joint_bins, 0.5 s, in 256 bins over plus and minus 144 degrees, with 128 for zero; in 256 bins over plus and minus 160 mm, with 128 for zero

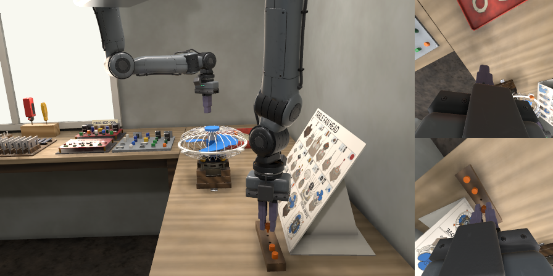R joints 43 65 -123 88 -13 -16 -114, 180 -460 65, 0 0 -100, -65 76 0, 12. L joints -1 0 -2 95 4 -95 21, 430 239 207, 0 -1 -100, 40 -92 0, 0. Torso joints 654. Base. Camera -293 -1018 473, 48 84 -26, 86 -50 -4

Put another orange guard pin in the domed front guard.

133 127 129 142 120 116 125 0 128 128 128 128 128 128 128 0 128 128 128 128
